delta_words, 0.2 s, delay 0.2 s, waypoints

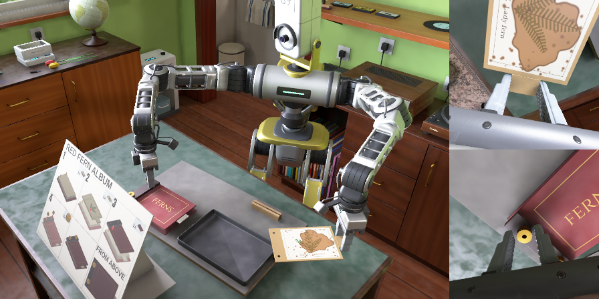R -234 814 1033, 0 100 0, 32 0 -95, 30. L 314 792 757, 0 100 0, -6 0 100, 39. Base. Camera 1718, 0 56 83, 100 -1 0

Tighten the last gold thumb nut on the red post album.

R up 1 ccw 48 close 14 L right 0 tipaway 0 close 8 B500500500
